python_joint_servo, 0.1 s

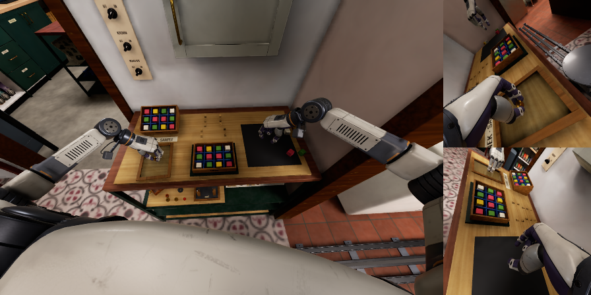R joints 68 41 -78 92 89 -54 -26, 565 -101 133, 0 0 -100, 35 94 0, 18, tips 15 24 125, 15 70 126, 6 43 74, -10 40 66, -22 39 59. L joints 0 63 -10 94 98 -69 -74, 421 397 39, 0 0 -100, -29 96 0, 9, tips 15 -34 124, 23 -58 125, 7 -57 125, -9 -40 59, -21 -40 54. Torso joints 781. Base. Camera 121 14 643, 57 11 -81, 20 -98 0
right.servo_j([1.187, 0.722, -1.358, 1.608, 1.551, -0.937, -0.445])
right.gripper.move(0.018)
right.move_thumb(0.015, 0.024, 0.125)
right.move_index(0.015, 0.070, 0.126)
right.move_middle(0.006, 0.043, 0.074)
right.move_ring(-0.010, 0.040, 0.066)
right.move_little(-0.022, 0.039, 0.059)
left.servo_j([0.002, 1.105, -0.182, 1.633, 1.715, -1.211, -1.300])
left.gripper.move(0.009)
left.move_thumb(0.015, -0.034, 0.124)
left.move_index(0.023, -0.058, 0.125)
left.move_middle(0.007, -0.057, 0.125)
left.move_ring(-0.009, -0.040, 0.059)
left.move_little(-0.021, -0.040, 0.054)
torso.move(0.781)
base.move(0.000, 0.000, 0.000)

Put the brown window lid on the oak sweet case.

right.gripper.move(0.017)
right.move_index(0.015, 0.069, 0.125)
right.move_little(-0.021, 0.039, 0.059)
left.servo_j([0.001, 1.107, -0.181, 1.635, 1.715, -1.212, -1.297])
left.gripper.move(0.000)
left.move_thumb(0.016, -0.043, 0.121)
left.move_index(0.022, -0.054, 0.123)
left.move_middle(0.006, -0.052, 0.123)
left.move_ring(-0.009, -0.041, 0.057)
left.move_little(-0.021, -0.041, 0.051)
